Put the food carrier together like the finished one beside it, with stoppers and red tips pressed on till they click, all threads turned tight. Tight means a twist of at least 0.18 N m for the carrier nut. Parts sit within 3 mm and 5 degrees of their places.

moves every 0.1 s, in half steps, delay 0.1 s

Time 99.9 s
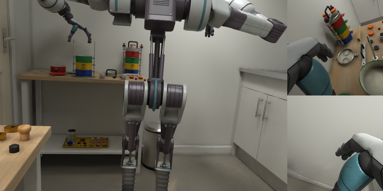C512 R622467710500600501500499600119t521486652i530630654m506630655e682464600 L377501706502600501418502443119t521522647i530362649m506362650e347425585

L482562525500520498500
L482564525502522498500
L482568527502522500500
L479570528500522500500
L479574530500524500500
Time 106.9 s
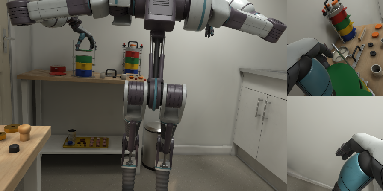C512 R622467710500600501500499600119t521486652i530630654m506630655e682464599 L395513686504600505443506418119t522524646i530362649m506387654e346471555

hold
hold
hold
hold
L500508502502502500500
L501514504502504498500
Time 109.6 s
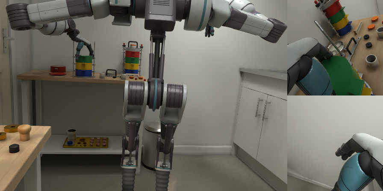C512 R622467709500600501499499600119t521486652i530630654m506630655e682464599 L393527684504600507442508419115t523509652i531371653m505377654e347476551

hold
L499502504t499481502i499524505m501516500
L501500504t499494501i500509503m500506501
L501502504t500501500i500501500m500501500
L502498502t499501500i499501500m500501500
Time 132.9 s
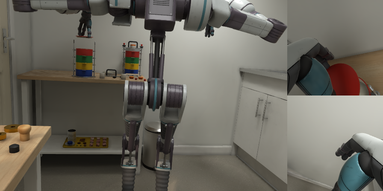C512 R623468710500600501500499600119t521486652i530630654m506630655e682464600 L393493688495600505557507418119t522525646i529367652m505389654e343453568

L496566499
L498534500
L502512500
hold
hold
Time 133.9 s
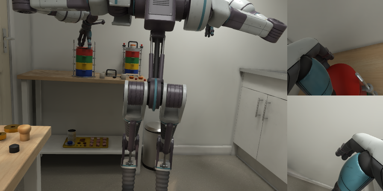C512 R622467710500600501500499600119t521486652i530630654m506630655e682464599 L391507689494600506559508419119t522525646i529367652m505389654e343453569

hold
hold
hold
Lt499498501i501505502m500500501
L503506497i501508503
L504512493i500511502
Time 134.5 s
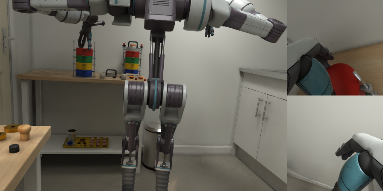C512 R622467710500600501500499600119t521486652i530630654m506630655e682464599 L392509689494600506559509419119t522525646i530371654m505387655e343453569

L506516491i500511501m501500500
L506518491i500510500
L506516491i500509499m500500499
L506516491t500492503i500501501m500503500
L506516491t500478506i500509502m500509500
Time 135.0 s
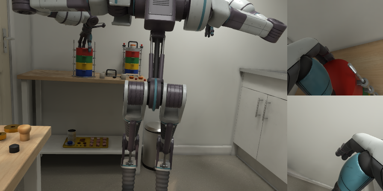C512 R622467710500600501500499600119t521486652i530630654m506630655e682464599 L393512687494600506559509419119t521523647i530384654m506382654e343454568

L506516493t500465506i499520502m500515499
L503518495t500465504i499525501m500518499
L500522498t500469503i499526501m501521499
L500524500t500472503i499527502
L498526500t500469503i499525502m501520500
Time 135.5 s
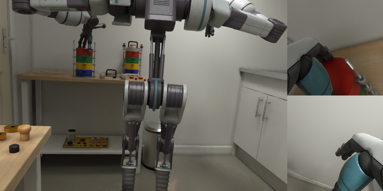C512 R622467709500600501500499600119t521486652i530630654m506630655e682464599 L394513687494600506558509419112t522512651i530380654m505379654e343454568

hold
hold
hold
hold
L498502502t500479503i499521503m501517501
L498500500t500493502i500508502m500506501
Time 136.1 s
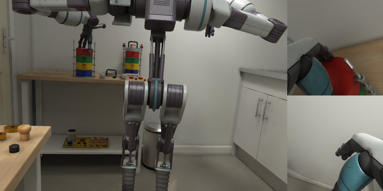C512 R623467709500600501500499600119t521486652i530630654m506630655e682464599 L394513686494600506558508419113t522510652i531377654m505376654e343454568

Lt500501500i500501500m500501500
L498500498i500501500m500499500
L498482498t500499500i500501500
L500456500t500499500i500500501m500499500
L500426502t499502500i499498501m500498500
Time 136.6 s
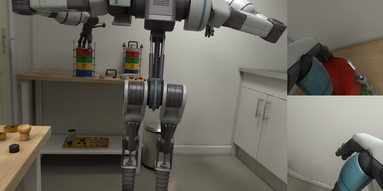C512 R622467710500600501500499600119t521486652i530630654m506630655e682464599 L393511686494600506559508419118t522513651i531375653m505375654e343455567

L500406500t499504499m500494500
L500396500t499505499i499494498m501492499
L502398500t500505497i500492496m501491497
L500406500t500507496i500489494m501491495
L500420500t500506496i500491495
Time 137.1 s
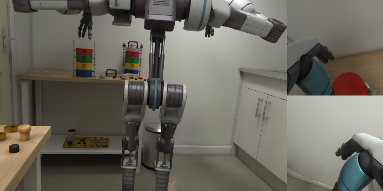C512 R622467710500600501500499600119t521486652i530630654m506630655e682464599 L393484686494600506559509419119t522521648i530366651m506364651e343452570

L500452500t501504498
L500482500t502502499
Lt501500499
hold
Lt498499500
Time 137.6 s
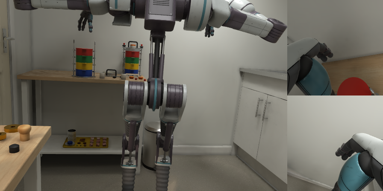C512 R622467710500600501500499600119t521486652i530630654m506630655e682464599 L393478686494600506559508419119t523524646i530360648m506360649e343449571

hold
B499500504
B498500517
B496500535
B494500552
B493500563
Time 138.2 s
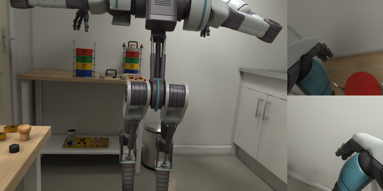C512 R612468715500600501493499600119t521486652i530630654m506630655e680464606 L385478677493600505564508423119t521523647i530360648m506360649e342449562

B492499566
B492499563
B494499553
B496500539
B498500520
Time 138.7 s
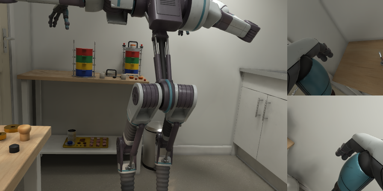C512 R574467728500600501472499596119t521486652i530630654m506630655e663464637 L360478642493600505579508439119t521523647i530360648m506360649e344449520

hold
hold
hold
hold
hold
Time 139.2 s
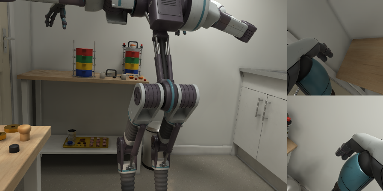C512 R570467729500600501470499595119t521486652i530630654m506630655e660464642 L359478639492600504580508440119t521523647i530360648m506360649e345449514

hold
Rt500498500i500503499m500501500
Rt500489496i500513494m500508496
Rt500479488i500521487m500518488
Rt503474482i500525481m500520485
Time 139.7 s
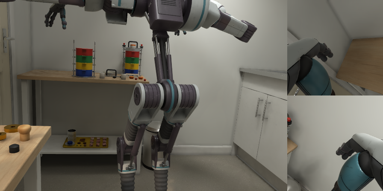C512 R570467729500600501470499595119t521476648i530640649m506638650e660464642 L358478639493600504580508440119t521523647i530360648m506360649e345449514

Rt500479483i500519483m500518484
Rt497489489i500512487m500512489
Rt498495494m500510492
hold
Rt501500499i500499501m500500501
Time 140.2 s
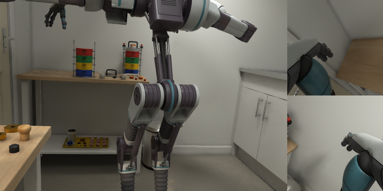C512 R570467729500600501470499595119t521455630i530660630m506660632e660464642 L358478639493600504580508440119t521523647i530360648m506360649e345449513

R481502502500504500500t501505503i500495505m500494505 L500504500500504500500
R454506504500508500500t500508507i500491508m500491508 L498512502498512500500
R423512507500512500500t500510510i500489510m500489509 L493522503497520497500
R399514510500516498500t500512510i500489510m500489510 L489530504497526495500
R385516509500518498500t500511508i500489509m500489509 L489536504497530495500
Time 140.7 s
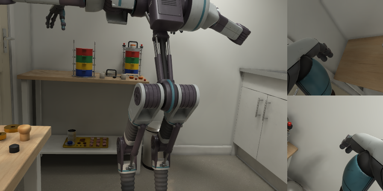C512 R559469730499600501476499597119t521464638i530650640m506649641e654469649 L358481639494600503574507433119t521523647i530360648m506360649e345452512

R381516508500518498500t500509505i500488508m500489508 L491536502497532495500
R383516508500518498500t500505503i500493504m500494503 L491534502497530495500
R385516509500520500500t500503502i500495503m500496502e410490572 L493532503497530493500
R385514509502520500500t500502502e426456563 L493528503497524495500
R387514509502518500500t500504502e430436558 L496520501499518496500
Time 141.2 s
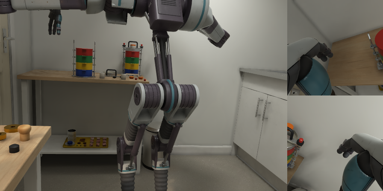C512 R526473733500600501496499600119t521476646i530637649m506638650e625471674 L356490640499600500551500414119t521523647i530360648m506360649e348463507

R385516509502518500500t500503500i500495502m500497501e424434557 L498512500500510498500
R387514511502518500500t500496497i500499500m500500501e418430553 L498504500502504498500
R387516509502518500500t501500500i500499500m501500500e411428550
R387514509502518500500t500510504i500495502m500497501e406422544
R387514509502520502500t500522507i500487504m500493501e399428539
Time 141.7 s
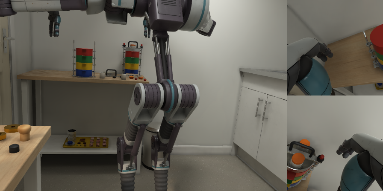C512 R500477735501600501511499599119t522477646i530635650m506637651e608457685 L356491640500600500547500412119t521523647i530360648m506360649e348465506

R385514509502520502500t500529506i500482505m500490501e392434533
R385514509502518500500t500493498i500507498m500503499e385444527
R385516509502518500500m500507499e383448521
R385514509502518502500e376442513 L500500500
R387514509502520502500e374456506
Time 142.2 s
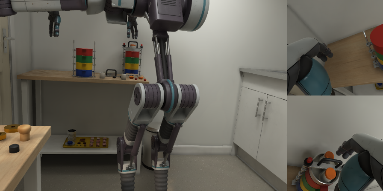C512 R467482738500600501530499596119t521482649i530635651m506636651e572437694 L356492640500600500547500412119t521523647i530360648m506360649e348465506

R388514507502518500500i500501499e371470500
R386518507502518500500e371472491
R392530508502518500500e374488486
R400548508502516502500
R423578505502512502500
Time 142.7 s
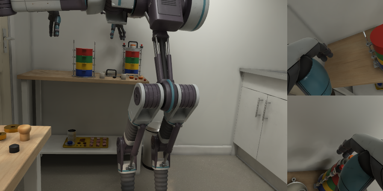C512 R441487740501600501544499590119t521480648i530636650m506637651e545432693 L356491640500600500547500412119t521523647i530360648m506360649e348465506

R450598505502508500500
R477612503
R494616501
R502616500
R502616500
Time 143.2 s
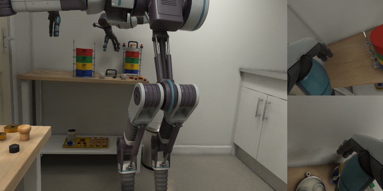C512 R432513741501600501548498587119t521480648i530636650m506637651e530445690 L356492640500600500547500412119t521523647i530360648m506360649e349465506

R500616498
R500614498
R500596498
R500572500
R500542500
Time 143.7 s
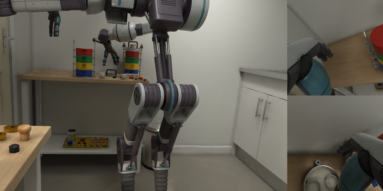C512 R432541741501600501548499588119t521480648i530636650m506637651e527460689 L356492640500600500547500412119t521523647i530360648m506360649e349465506

hold
hold
hold
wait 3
R502500502 L502500502
hold
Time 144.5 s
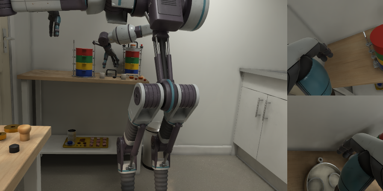C512 R432545741500600502548498588119t521480648i530636650m506637651e527463688 L356492640500600500547500412119t521523647i530360648m506360649e349465506

hold
hold
R500516498
R498534498
R498548498
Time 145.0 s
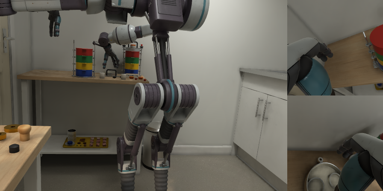C512 R432548741500600502548498588119t521480648i530636650m506637651e526464688 L356491640500600501547500412119t521523647i530360648m506360649e348464506

R498546500500502502500
R500544498
R500538498
R498522498 L500500498
hold
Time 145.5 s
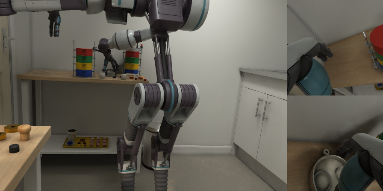C512 R432558740500600501549499587119t521480648i530636650m506637651e525470686 L356491640500600500547500412119t521523647i530360648m506360649e348465506

hold
hold
Rt500501501i500499501m500498501
Rt500505503i500495503m500494503
Rt500508504i500492504m500491503
Rt500510504i500490504m500489502
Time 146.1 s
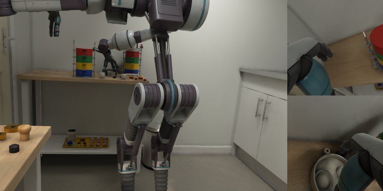C512 R432558740500600501549499587119t521483650i530632652m506632653e525470686 L356492640500600500547500412119t521523647i530360648m506360649e349465506

Rt500511503i500489502m500489501
Rt500499499i500491501m500490500
Rt500497499i500498501m500499501
Rt500505502i500497502m500498501
R500502500t500515504i500494502m500498501
